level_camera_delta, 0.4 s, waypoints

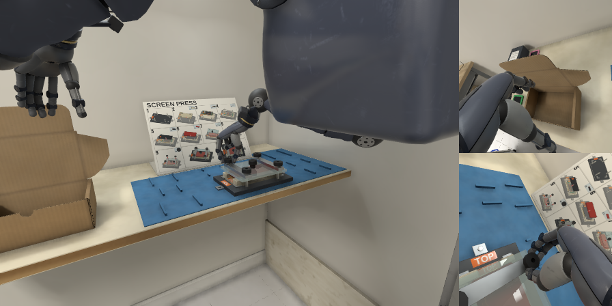R -8 231 744, 0 100 0, -91 0 41, 18, tips 14 31 123, 25 65 126, 6 62 124, -11 43 56, -22 42 51. L -342 34 473, 0 100 0, 90 0 -44, 96, tips 15 12 123, 21 -106 124, 4 -106 125, -13 -107 122, -28 -104 102. Camera 301, -1 27 96, 100 3 0

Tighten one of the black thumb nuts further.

R498498493500564500483t515529487i497482494m500487494r500500500l501499501 L500500498500500500500
